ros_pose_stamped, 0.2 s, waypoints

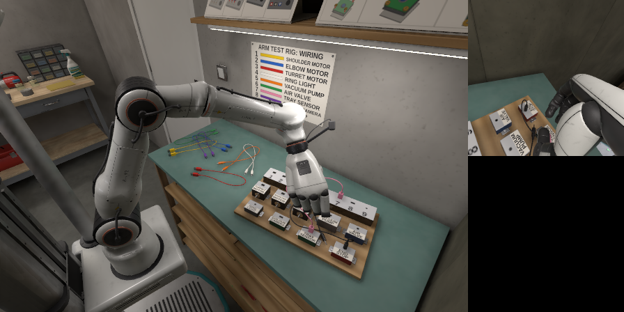R 612 -258 150, 28 -17 -94, -58 -82 -3, 11, tips 24 43 155, 25 89 156, 9 62 105, -14 57 94, -30 56 85. Base. Camera 156 -547 731, 38 70 -60, 85 -52 -7
pose: {position: {x: 0.6119, y: -0.2575, z: 0.1500}, orientation: {x: 0.939, y: -0.301, z: 0.164, w: 0.039}}
gripper: {position: 0.0109}
thumb: {thumb_x: 0.0242, thumb_y: 0.0434, thumb_z: 0.1547}
index: {index_x: 0.0247, index_y: 0.0894, index_z: 0.1565}
middle: {middle_x: 0.0090, middle_y: 0.0619, middle_z: 0.1055}
ring: {ring_x: -0.0139, ring_y: 0.0569, ring_z: 0.0936}
little: {little_x: -0.0300, little_y: 0.0558, little_z: 0.0848}
base: {forward: 0.0000, left: 0.0000, turn_left: 0.000}

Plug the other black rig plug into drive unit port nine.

pose: {position: {x: 0.6297, y: -0.2224, z: 0.1363}, orientation: {x: 0.897, y: -0.419, z: 0.135, w: 0.052}}
gripper: {position: 0.0108}
thumb: {thumb_x: 0.0242, thumb_y: 0.0437, thumb_z: 0.1547}
index: {index_x: 0.0248, index_y: 0.0889, index_z: 0.1562}
middle: {middle_x: 0.0088, middle_y: 0.0615, middle_z: 0.1050}
ring: {ring_x: -0.0140, ring_y: 0.0573, ring_z: 0.0934}
little: {little_x: -0.0296, little_y: 0.0558, little_z: 0.0848}
base: {forward: 0.0001, left: -0.0001, turn_left: 0.000}
